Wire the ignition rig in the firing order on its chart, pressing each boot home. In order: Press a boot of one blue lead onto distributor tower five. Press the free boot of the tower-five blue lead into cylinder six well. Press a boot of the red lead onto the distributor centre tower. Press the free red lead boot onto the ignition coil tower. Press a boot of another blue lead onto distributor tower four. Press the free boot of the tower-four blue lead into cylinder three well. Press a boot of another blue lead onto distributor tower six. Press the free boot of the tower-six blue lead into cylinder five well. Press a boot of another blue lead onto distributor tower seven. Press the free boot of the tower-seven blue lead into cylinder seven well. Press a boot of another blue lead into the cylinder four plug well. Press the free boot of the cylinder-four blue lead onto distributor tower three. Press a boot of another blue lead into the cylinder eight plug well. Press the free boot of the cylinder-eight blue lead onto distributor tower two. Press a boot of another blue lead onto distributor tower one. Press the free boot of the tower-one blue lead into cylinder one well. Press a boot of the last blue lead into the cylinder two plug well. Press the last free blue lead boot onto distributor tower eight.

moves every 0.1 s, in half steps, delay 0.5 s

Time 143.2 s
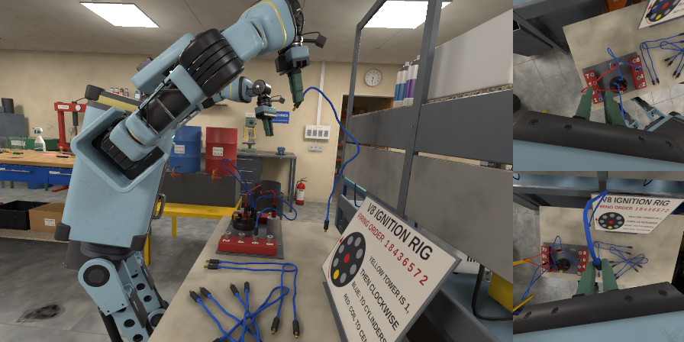C509 R526475432525597506523500403014e474465378 L515502539521597485442500418021e432457578

hold
hold
hold
hold
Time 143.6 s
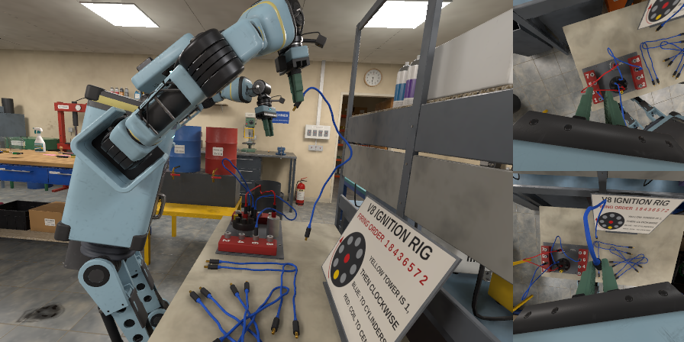C509 R526475432525597506523500403014e474465378 L515502539521597485442500418021e432457578

hold
hold
hold
hold
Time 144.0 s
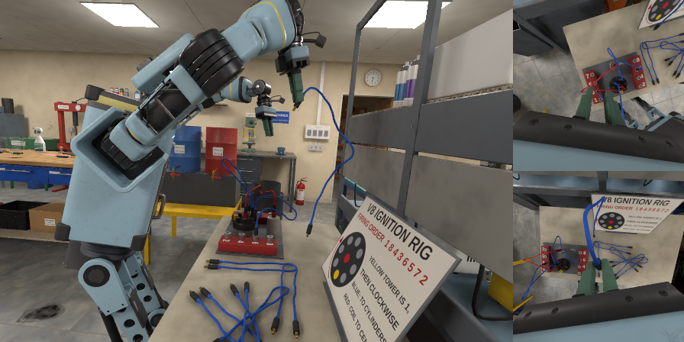C509 R526475432525597506523500403014e474465378 L515502539521597485442500418021e432457578

hold
hold
hold
hold
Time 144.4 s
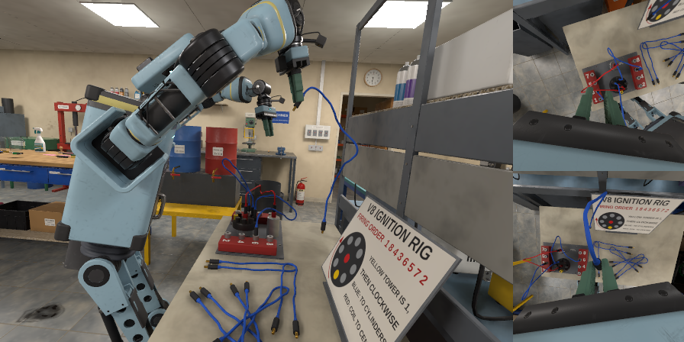C509 R526475432525597506523500403014e474465378 L515502539521597485442500418021e432457578

hold
hold
hold
hold
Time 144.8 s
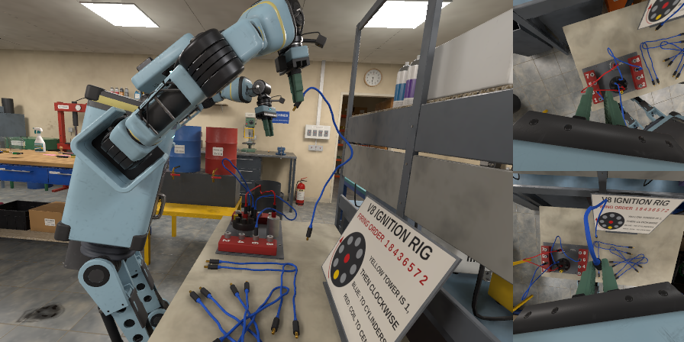C509 R526475432525597506523500403014e474465378 L515502539521597485442500418021e432457578

hold
hold
hold
hold
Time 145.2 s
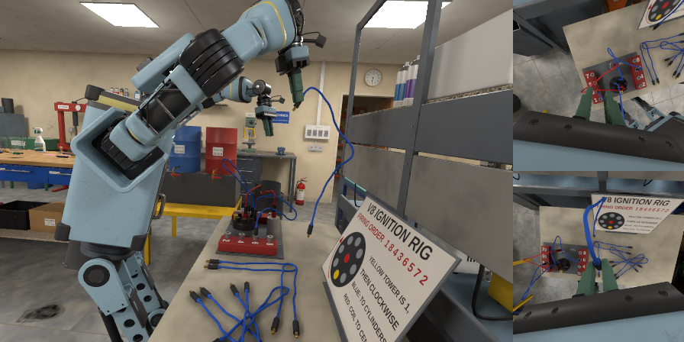C509 R526475432525597506523500403014e474465378 L515502539521597485442500418021e432457578

hold
hold
hold
hold
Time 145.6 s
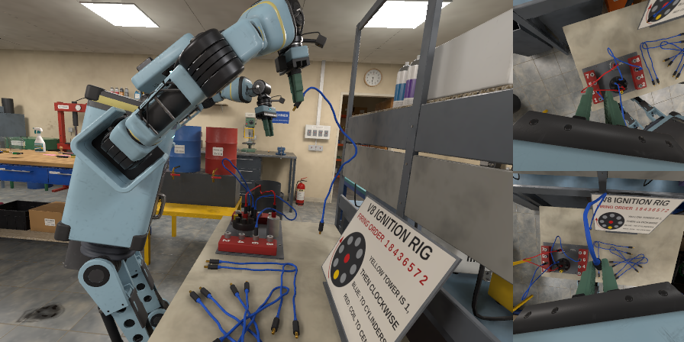C509 R526475432525597506523500403014e474465378 L515502539521597485442500418021e432457578

hold
hold
hold
hold
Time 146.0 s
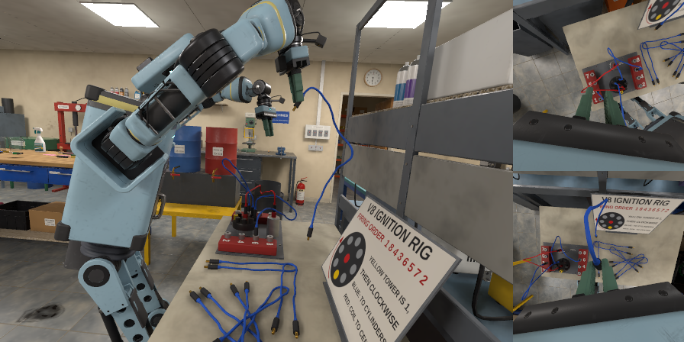C509 R526475432525597506523500403014e474465378 L515502539521597485442500418021e432457578

hold
hold
hold
hold
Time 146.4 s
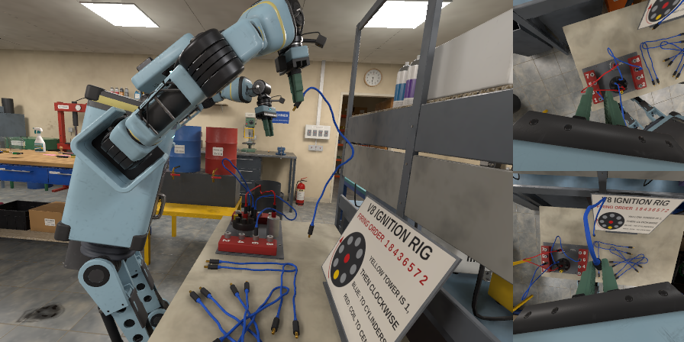C509 R526475432525597506523500403013e474465378 L515502539521597485442500418021e432457578

hold
hold
hold
hold
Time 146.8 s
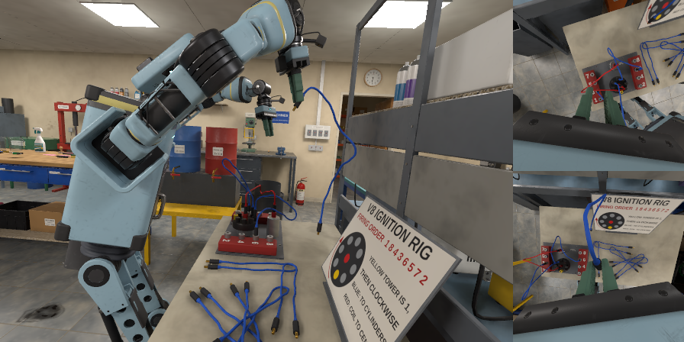C509 R526475432525597506523500403013e474465378 L515502539521597485442500418021e432457578

hold
hold
hold
hold
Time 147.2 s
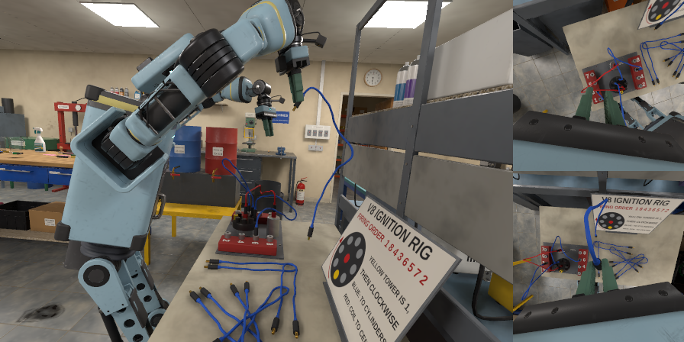C509 R526475432525597506523500403013e474465378 L515502539521597485442500418021e432457578

hold
hold
hold
hold
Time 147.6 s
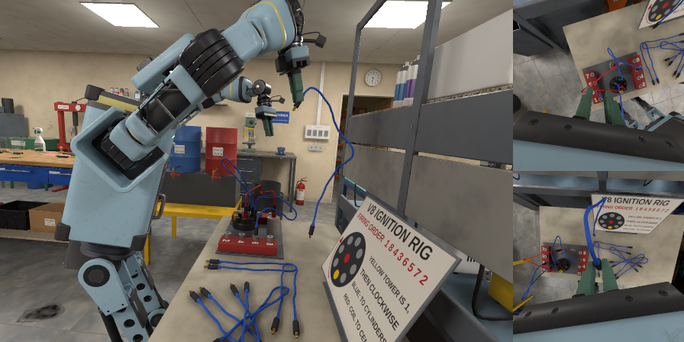C509 R526475432525597506523500403013e474465378 L515502539521597485442500418021e432457578

hold
hold
hold
hold
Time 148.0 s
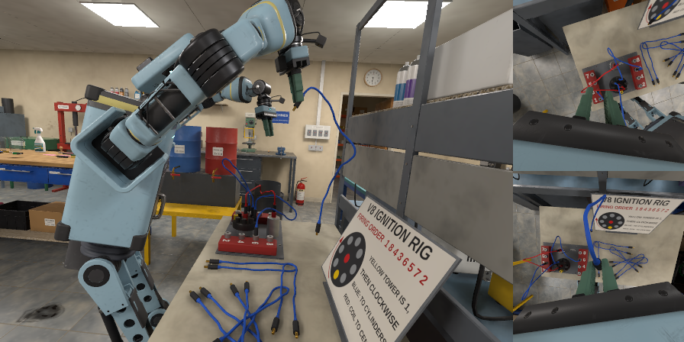C509 R526475432525597506523500403013e474465378 L515502539521597485442500418021e432457578

hold
hold
hold
hold
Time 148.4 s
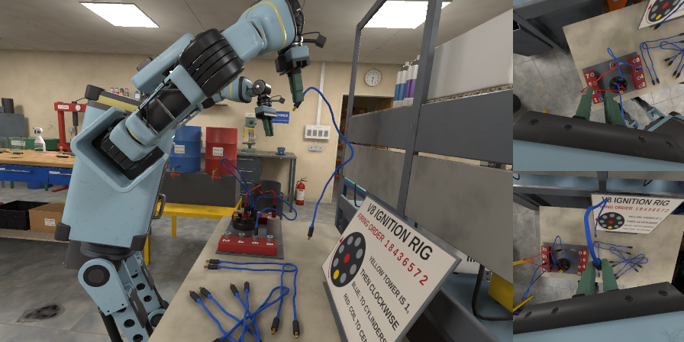C509 R526475432525597506523500403013e474465378 L515502539521597485442500418021e432457578

hold
hold
hold
hold
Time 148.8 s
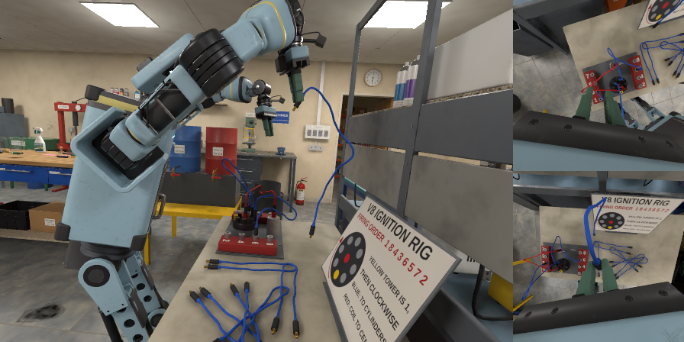C509 R526475432525597506523500403013e474465378 L515502539521597485442500418021e432457578

hold
hold
hold
hold
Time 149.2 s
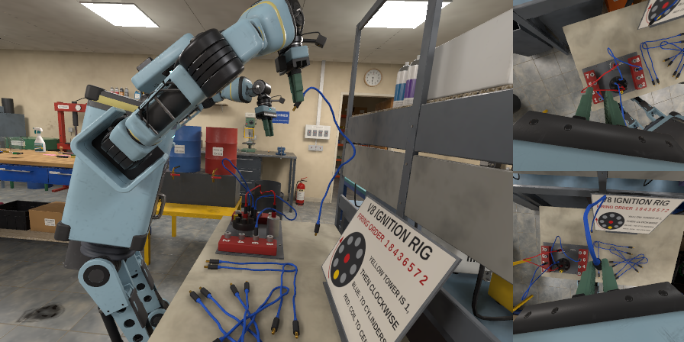C509 R526475432525597506523500403013e474465378 L515502539521597485442500418021e432457578

hold
hold
hold
hold
